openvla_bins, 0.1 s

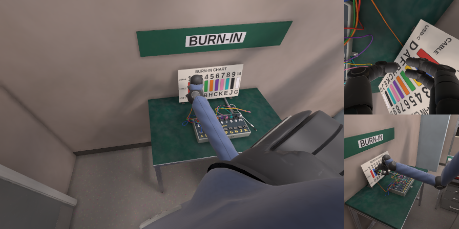R 179 -144 1142, 16 17 97, -56 -79 23, 16, tips 0 -20 159, 15 18 160, -15 19 160. Base. Head -35 50. Camera 954, 0 -64 -77

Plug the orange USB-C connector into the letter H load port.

125 134 141 107 114 105 26 128 128 128 128 128 128 128 128 128 128 128 128 128 128
